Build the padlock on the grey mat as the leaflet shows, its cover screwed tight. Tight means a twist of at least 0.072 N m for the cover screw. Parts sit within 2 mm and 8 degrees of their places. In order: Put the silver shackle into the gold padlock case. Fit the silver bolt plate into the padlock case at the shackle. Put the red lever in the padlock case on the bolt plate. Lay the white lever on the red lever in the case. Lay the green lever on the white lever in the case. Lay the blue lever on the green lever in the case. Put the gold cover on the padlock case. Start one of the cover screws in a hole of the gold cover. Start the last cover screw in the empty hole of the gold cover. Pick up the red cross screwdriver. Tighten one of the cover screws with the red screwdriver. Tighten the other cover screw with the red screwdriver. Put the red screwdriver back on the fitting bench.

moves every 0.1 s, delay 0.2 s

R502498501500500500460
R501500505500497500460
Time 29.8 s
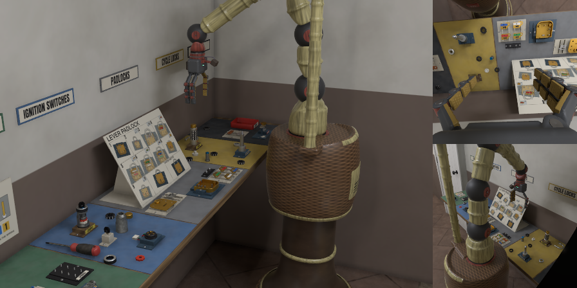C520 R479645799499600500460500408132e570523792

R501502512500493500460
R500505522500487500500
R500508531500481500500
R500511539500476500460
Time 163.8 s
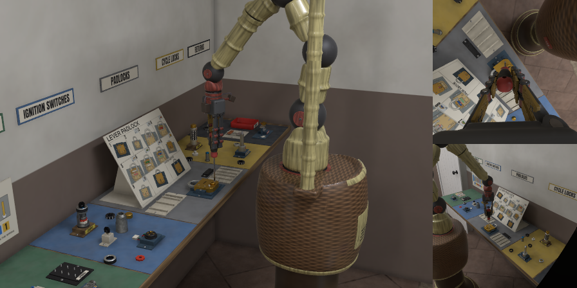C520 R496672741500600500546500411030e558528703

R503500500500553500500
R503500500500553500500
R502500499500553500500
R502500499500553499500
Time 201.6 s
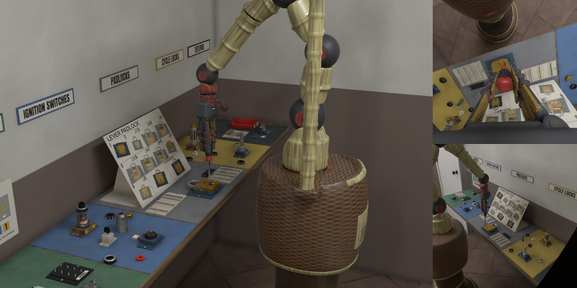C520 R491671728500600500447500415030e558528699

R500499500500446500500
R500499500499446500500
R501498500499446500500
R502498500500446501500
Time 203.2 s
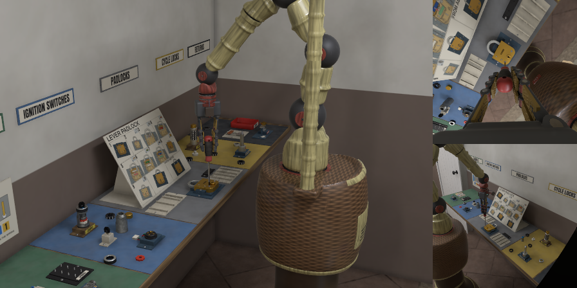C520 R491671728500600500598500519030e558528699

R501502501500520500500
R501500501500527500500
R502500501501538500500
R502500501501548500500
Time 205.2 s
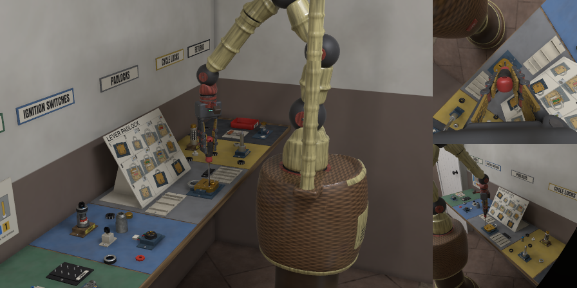C520 R491672728500600500409500458030e558528700

R502500500500532500500
R502500500500545500500
R502500500500551500500
R502500500500553500500
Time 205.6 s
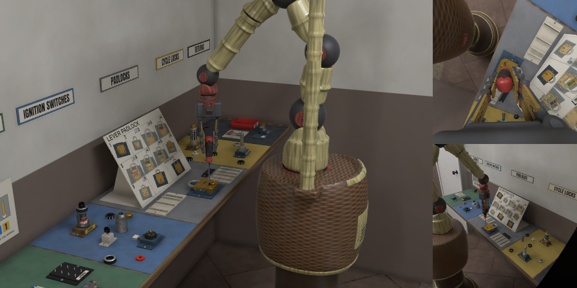C520 R491672728500600500400500498030e558528699

R502500500500553500500
R501500500500553500500
R501500499500553500500
R501500499501551500500
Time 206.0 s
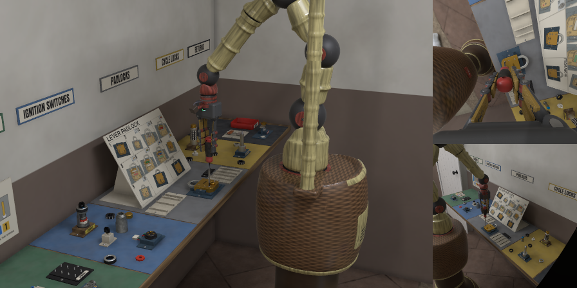C520 R492672728500600500428500570030e558528699

R501500500500543500500
R501499501500530500500
R502497500500505500500
R502495500500481500500
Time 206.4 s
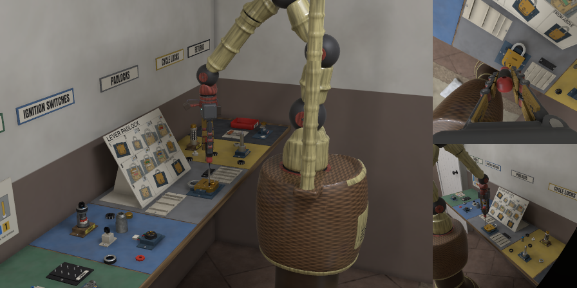C520 R491672728500600500488500599030e558528699

R502495501500462500500
R502497501500451500500
R501499501499447501500
R501499501499446500500
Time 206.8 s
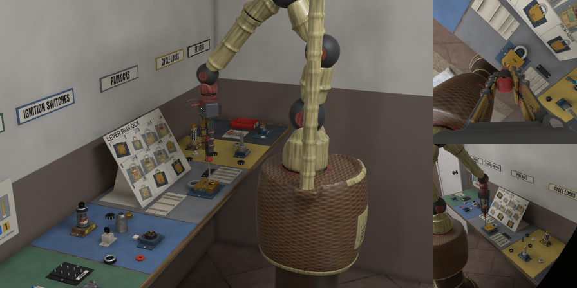C520 R492671728500600500455500589030e559528699

R502498501500445500500
R501498501500445500500
R501498501499446500500
R501498501499446500500
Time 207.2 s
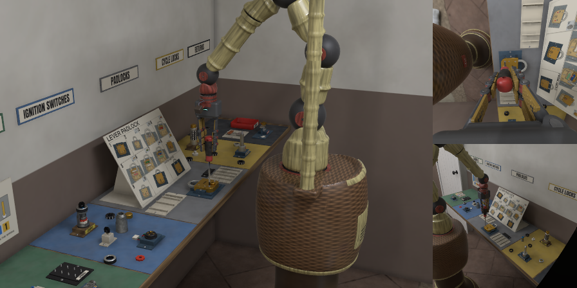C520 R492671728500600500404500528030e559528699

R501499501499446501500
R501499501500445501500
R501498501500445500500
R501498500500445500500
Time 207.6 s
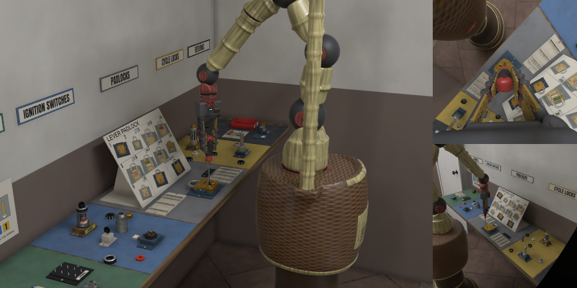C520 R491672728500600499414499449030e559528699

R501499500500446500500
R501499500500448500500
R501498500499456500500
R501498501499467500500
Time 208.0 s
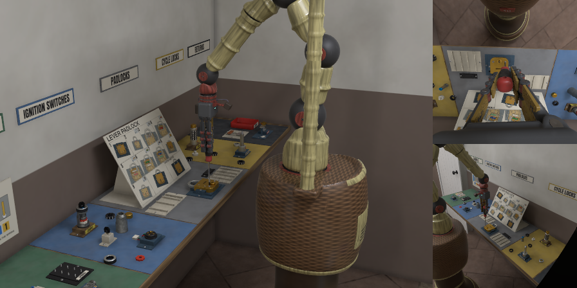C520 R491672728500600500479500402030e558528699

R501498501500482501500
R501498500500494501500
R502498500500499500500
hold
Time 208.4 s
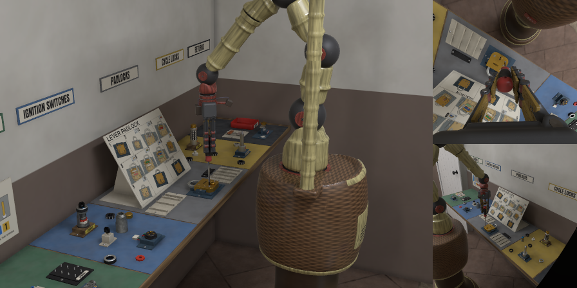C520 R491671728500600500519500402030e558528699

R501499501
R501501501500506500500
R502503501500512500500
R502502500500520500500
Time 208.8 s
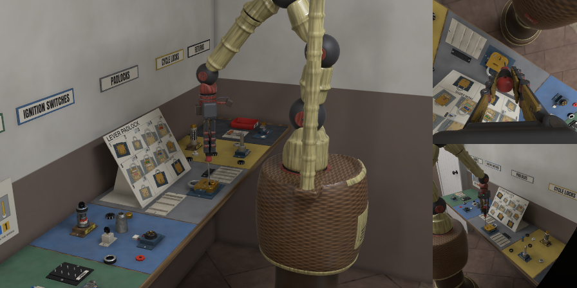C520 R491672728500600500519500402030e558528699

R502500500501528500500
R502500500501541500500
R502500501500550500500
R502500501500545500500
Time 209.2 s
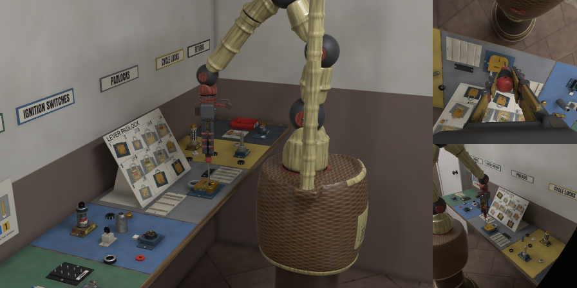C520 R491672728500600500483500401030e558528700

R502500501500536500500
R502500500500531500500
R502500500501530500500
R502500500501530500500
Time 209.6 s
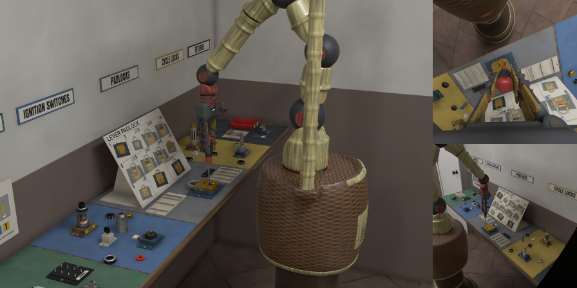C520 R491672729500600500428499430030e558528700

R502500501500530500500
R502500501500530500500
R502500500500531500500
R502500500501531500500
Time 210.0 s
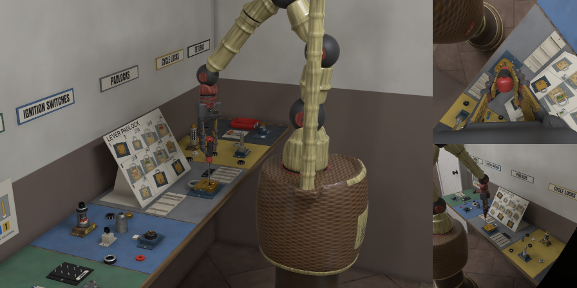C520 R491672729500600499405500468030e558528700

R502500500501530500500
R502500500500530500500
R502500500500528500500
R501498501500497500500
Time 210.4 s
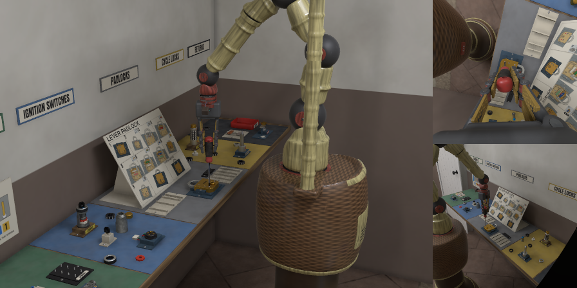C520 R491672728500600500401500513030e558528700

hold
hold
hold
hold
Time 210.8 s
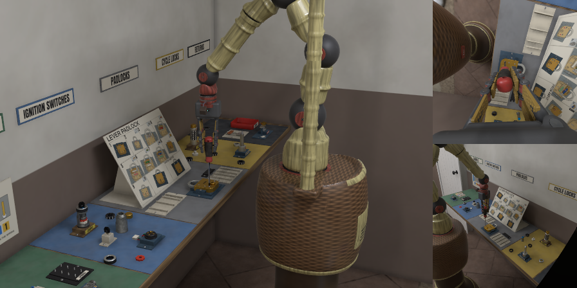C520 R491672728500600500401500516030e558528700

R502491500
R501482500
R499471497500499500500
R494465492500497500500
R484467482500493500500
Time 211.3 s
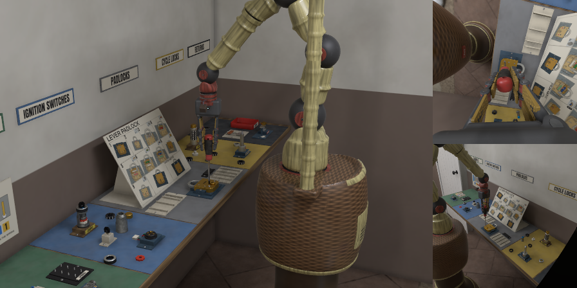C520 R491669728500600500401500516030e561527698

R475475471500488500500
R469487464499485500500
R467495461499484500500
R467499460499484500500
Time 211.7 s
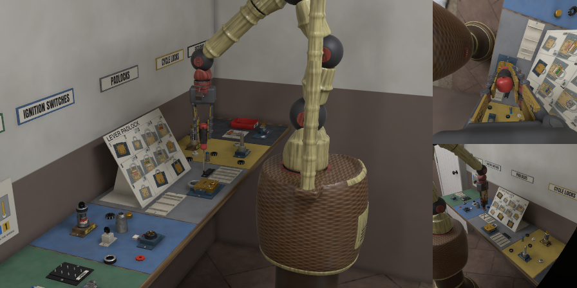C520 R485656721500600501400500505030e565525695

R468500461499485501500
R468500461499485501500
R468499461499484501500
R467499460499483500500
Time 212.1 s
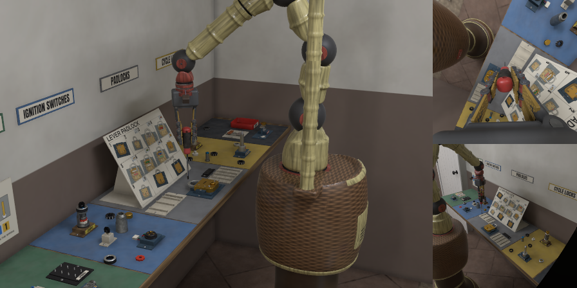C520 R470655703500600501402501482030e555526693

R467499461499484500500
R467499461499484501500
R467499461499484501500
R467499461499484501500
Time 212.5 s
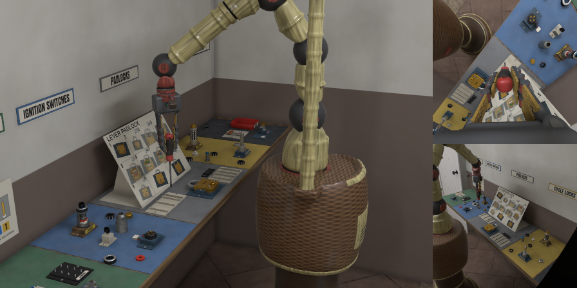C520 R455655686501600501409501459030e543530689

R467500461499484501500
R467500461499484501500
R467499461499484501500
R467499461499484500500
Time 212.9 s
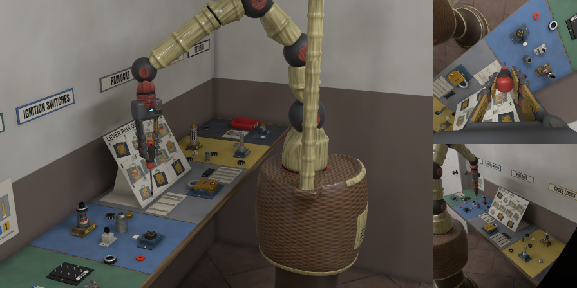C520 R441655668500600501421501439030e531534682

R467499460499484501500
R467500461499484501500
R467500462500485501500
R465502464501486503500
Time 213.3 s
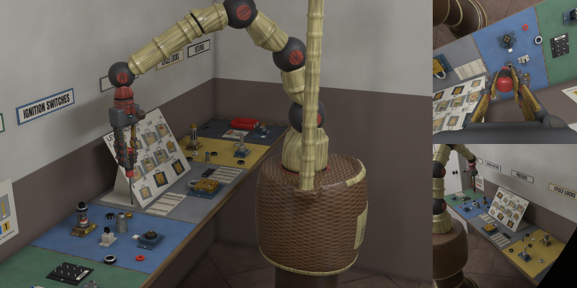C520 R426655651501600501438501422030e518542674

R463506467501487505500
R461511473502490508500
R459516478504492511500
R458521485505495514500
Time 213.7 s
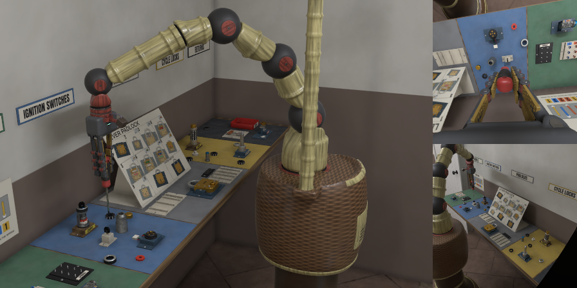C520 R410657635498600502456501410030e506553665

R457524490506498516500
R459525494506499516500
R462525496505500516500
R471525498504500513500
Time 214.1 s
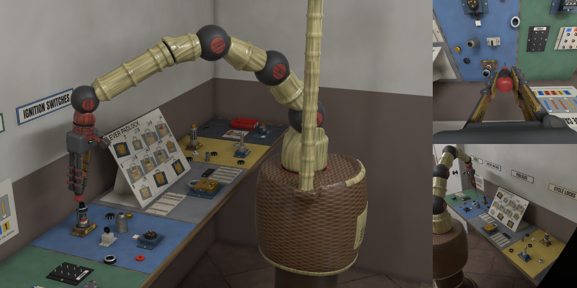C520 R391666627480598509463501407030e498564657

R481524500503500509500
R490519502
R496515503
R499510503
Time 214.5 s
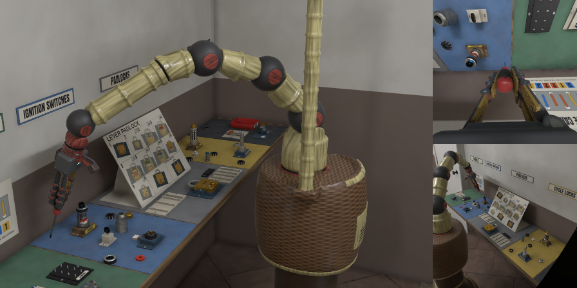C520 R377678625464592515463501407030e493574653

R502507502
R502502501
hold
hold
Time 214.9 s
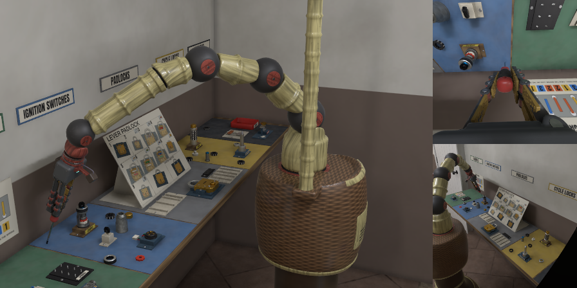C520 R375683625462591516463500407030e491578652

R501498501500500500500
hold
hold
hold
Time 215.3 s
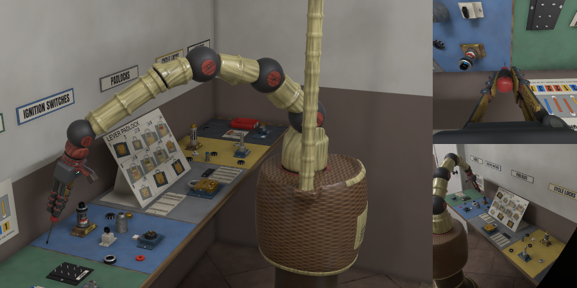C520 R376683625462591516463501407030e491578652

R502498501500500500508
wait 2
R505501500499500499500
R508503499498500498500
R512506497498500496500
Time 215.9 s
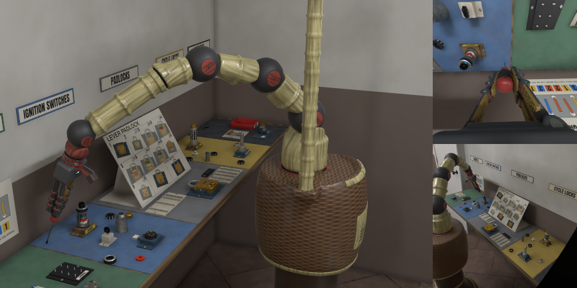C520 R375683625461591516463501407030e491578652

R515508495498500495500
R518512494498500494500
R521514493497500493500
R522517493497500491500
